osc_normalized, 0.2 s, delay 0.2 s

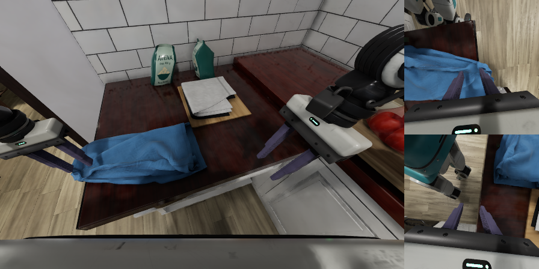R 300 -173 1003, -8 26 -96, 96 29 0, 51. L 337 393 926, 0 -8 -100, -34 94 -8, 48. Base. Head 0 52. Camera 146 0 1321, 62 0 -78, 0 -100 0

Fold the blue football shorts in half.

[0.000, 0.000, 0.000, 0.000, 0.000, 0.000, 0.21, -0.026, 0.052, 0.006, 0.052, -0.004, 0.272, 0.24, 0.000, 0.000, 0.000, 0.000, 0.000]
